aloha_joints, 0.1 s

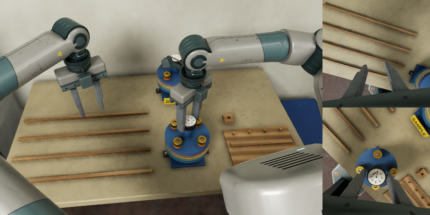R joints 106 17 -88 106 -74 91 -126, 512 3 1025, 0 0 -100, 58 -81 0, 58. L joints 115 49 -100 101 -72 96 -107, 586 297 1062, 0 0 -100, 36 -93 0, 50. Torso joints 639. Camera -33 176 1688, 68 -11 -73, -17 -99 -1
[2.011, 0.850, -1.744, 1.766, -1.259, 1.669, -1.871, 0.39, 1.843, 0.300, -1.544, 1.856, -1.294, 1.597, -2.202, 0.45, 0.639]

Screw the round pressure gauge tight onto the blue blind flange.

[2.010, 0.850, -1.744, 1.767, -1.259, 1.669, -1.871, 0.39, 1.803, 0.296, -1.498, 1.854, -1.318, 1.642, -2.758, 0.45, 0.639]
